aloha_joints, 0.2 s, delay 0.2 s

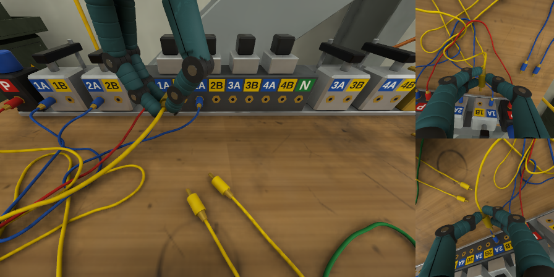R joints 95 27 -72 106 90 -91 34, 339 48 124, 0 0 -100, 43 90 0, 5, tips 0 -12 143, 12 3 146, -12 17 145. L joints 85 90 -78 130 96 -78 -27, 338 295 122, -1 0 -100, -9 100 0, 6, tips 0 9 143, 12 -12 147, -12 -17 145. Torso joints 483. Base. Head 0 43. Camera 191 0 203, 73 0 -68, 0 -100 0
[1.477, 1.573, -1.362, 2.263, 1.678, -1.359, -0.469, 0.05, 0.000, 0.009, 0.143, 0.012, -0.012, 0.147, -0.012, -0.017, 0.145, 1.663, 0.469, -1.261, 1.845, 1.575, -1.580, 0.586, 0.04, 0.000, -0.012, 0.143, 0.012, 0.003, 0.146, -0.012, 0.017, 0.145, 0.483, 0.000, 0.000, 0.000, 0.001, 0.751]

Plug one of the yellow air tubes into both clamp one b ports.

[1.458, 1.540, -1.372, 2.215, 1.656, -1.347, -0.488, 0.00, 0.000, -0.015, 0.129, 0.012, 0.012, 0.135, -0.012, 0.002, 0.137, 1.648, 0.461, -1.276, 1.800, 1.554, -1.567, 0.531, 0.00, 0.000, 0.011, 0.131, 0.012, -0.016, 0.135, -0.012, -0.001, 0.138, 0.483, 0.000, 0.000, 0.000, 0.002, 0.750]
